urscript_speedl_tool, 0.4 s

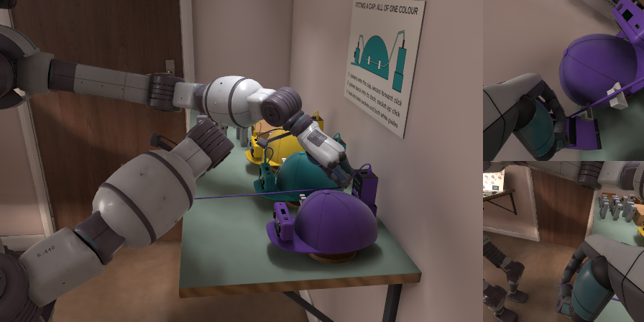R -204 477 881, -48 88 -5, -10 0 99, 0, tips 24 44 133, 27 70 136, 9 56 78. L 259 458 941, 54 83 14, -46 14 88, 0, tips 23 -51 133, 29 -64 135, 8 -56 79. Base. Camera 573, 0 39 92, 100 0 0

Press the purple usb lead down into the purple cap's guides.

speedl(in_tool([0.000, 0.000, 0.000, 0.00, 0.00, 0.00]), a=5) # right
rq_move(255) # right
set_thumb([-0.002, -0.008, 0.003]) # right
set_index([-0.002, 0.005, 0.003]) # right
set_middle([0.000, 0.000, 0.000]) # right
speedl(in_tool([0.000, 0.000, 0.000, 0.00, 0.00, 0.00]), a=5) # left
rq_move(255) # left
set_thumb([0.000, 0.000, 0.000]) # left
set_index([0.000, 0.000, 0.000]) # left
set_middle([0.000, 0.000, 0.000]) # left
set_base([0.000, 0.000, 0.000])
